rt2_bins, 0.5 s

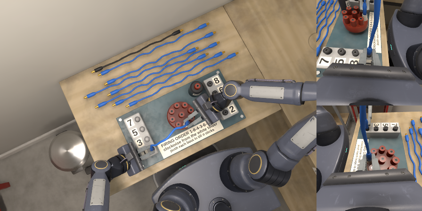R 333 -35 99, -11 78 -61, 99 14 0, 14. L 305 149 81, -1 -79 -61, -100 1 1, 14. Base. Camera 296 116 1138, 14 -7 -99, -44 -90 0

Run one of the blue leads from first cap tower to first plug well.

0 128 128 129 128 128 128 189 127 128 129 128 128 128 189 128 128 128
